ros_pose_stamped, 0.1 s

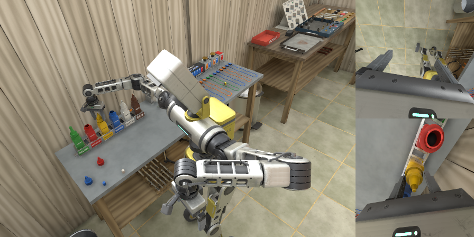R 355 -615 160, 0 0 -100, 73 -68 0, 50. L 303 317 361, 0 0 -100, 0 -100 0, 110. Base. Camera 492 656 1095, -36 -66 -65, -83 54 -9
right_pose: {position: {x: 0.3548, y: -0.6148, z: 0.1599}, orientation: {x: -0.918, y: -0.397, z: 0.000, w: 0.000}}
right_gripper: {position: 0.0499}
left_pose: {position: {x: 0.3025, y: 0.3171, z: 0.3606}, orientation: {x: -1.000, y: 0.000, z: 0.000, w: 0.000}}
left_gripper: {position: 0.1100}
base: {forward: 0.0000, left: 0.0000, turn_left: 0.000}

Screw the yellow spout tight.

right_pose: {position: {x: 0.3546, y: -0.6151, z: 0.1599}, orientation: {x: -0.829, y: -0.559, z: 0.000, w: 0.000}}
left_pose: {position: {x: 0.3026, y: 0.3171, z: 0.3606}, orientation: {x: -1.000, y: 0.000, z: 0.000, w: 0.000}}
base: {forward: -0.0001, left: 0.0000, turn_left: 0.000}
